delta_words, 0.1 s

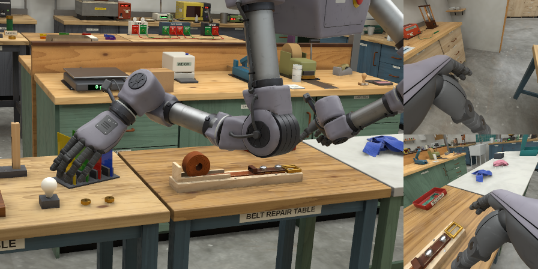R 361 507 1899, -46 74 49, 73 0 68, 96, tips 15 -12 123, 26 106 124, 5 106 125, -11 40 66, -27 38 59. L -256 434 1324, -44 87 22, 45 0 90, 96, tips 15 12 123, 26 -105 124, 5 -106 125, -16 -106 122, -40 -102 103. Base. Camera 682, 1 26 97, 100 -6 0

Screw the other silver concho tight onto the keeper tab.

done
